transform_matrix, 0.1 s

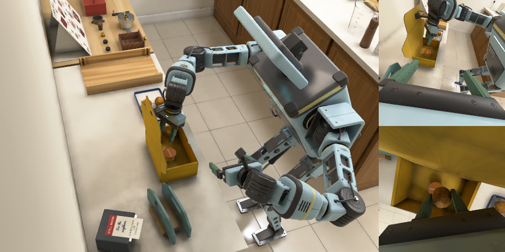R 617 -21 117, 20 11 -97, 49 -87 0, 43. L 507 293 286, 1 -87 -50, -100 0 -1, 110. Base. Camera 962 981 1283, -28 -63 -72, -94 34 6
right matrix: 0.846 0.494 0.199 0.617 0.481 -0.869 0.112 -0.021 0.228 0.001 -0.974 0.117; gripper: 0.043
left matrix: -0.009 -1.000 0.005 0.507 -0.499 0.000 -0.866 0.293 0.866 -0.010 -0.499 0.286; gripper: 0.110
base: 0.000 0.000 0.000

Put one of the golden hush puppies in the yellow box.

right matrix: 0.858 0.464 0.219 0.629 0.450 -0.886 0.113 0.028 0.247 0.002 -0.969 0.116; gripper: 0.041
left matrix: -0.009 -1.000 0.006 0.507 -0.498 0.000 -0.867 0.293 0.867 -0.011 -0.498 0.286
